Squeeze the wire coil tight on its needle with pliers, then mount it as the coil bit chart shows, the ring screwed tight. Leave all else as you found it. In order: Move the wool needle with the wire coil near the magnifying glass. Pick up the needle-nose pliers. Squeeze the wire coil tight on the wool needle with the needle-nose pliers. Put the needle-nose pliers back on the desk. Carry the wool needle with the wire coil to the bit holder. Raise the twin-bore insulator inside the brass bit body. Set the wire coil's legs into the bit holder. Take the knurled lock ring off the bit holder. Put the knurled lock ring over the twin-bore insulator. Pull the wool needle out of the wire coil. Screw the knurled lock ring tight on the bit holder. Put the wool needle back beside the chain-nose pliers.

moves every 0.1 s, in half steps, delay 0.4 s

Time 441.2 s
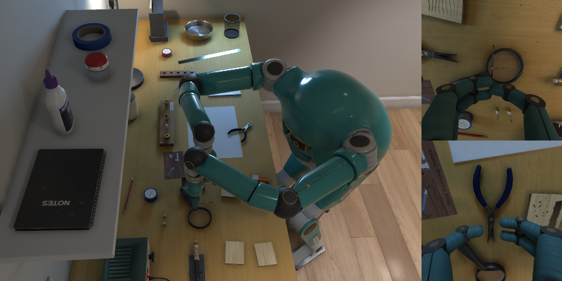C547 R495818502500600500600500500024t500479629i512520630m488520630e482771575 L487812467497600500506500400000t500505632i512493633m488493633e555767438

R498528504
R502518501
R500508500
R500502500
hold
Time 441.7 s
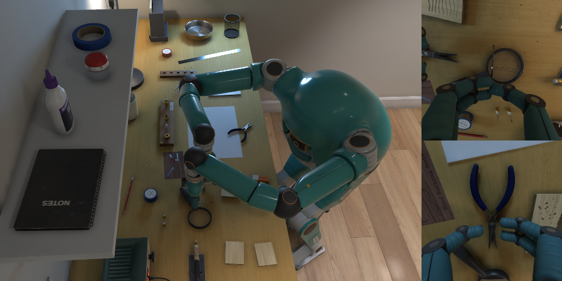C547 R495823503500600500600500496024t500479629i512520630m488520630e482773576 L487812467497600500506500400000t500505632i512493633m488493633e555767438

hold
R500502500
R500504500
R500506500
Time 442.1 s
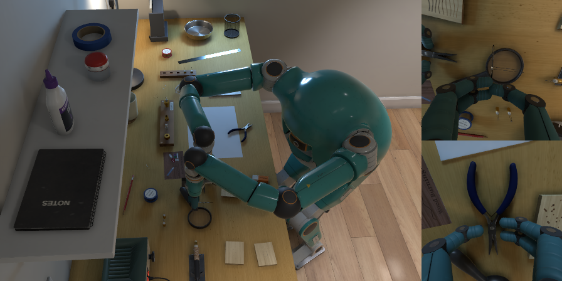C547 R495825503500600500600500496024t500479629i512520630m488520630e482775576 L487812467497600500506500400000t500505632i512493633m488493633e555767438

R500506500
R500506500
R500506500
R500506500
R500500500
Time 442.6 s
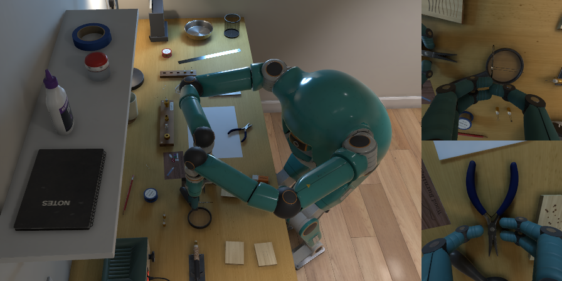C547 R495826503500600500600500496024t500479629i512520630m488520630e482775576 L487812467497600500506500400000t500505632i512493633m488493633e555767438

Ri500501501
hold
hold
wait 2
Rt500504500i500496500m500496500
